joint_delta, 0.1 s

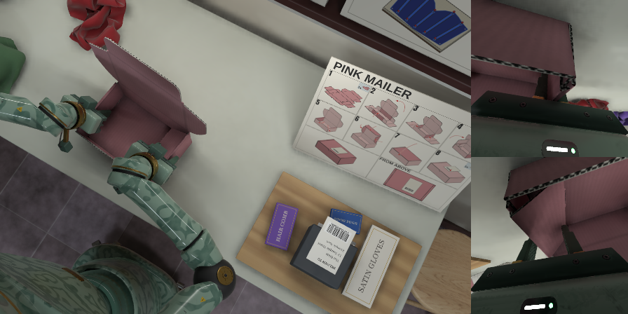R joints 62 16 -68 104 69 -117 117, 520 -27 61, 49 5 -87, 10 99 11, 47. L joints 91 45 -106 109 68 -72 94, 538 195 24, 47 -4 -88, 9 100 1, 9. Torso joints 314. Base. Camera 381 -339 1135, 20 14 -97, 52 -86 -1

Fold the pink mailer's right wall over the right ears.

R499501500499497504497499 L496500499501490503502498 B500500500
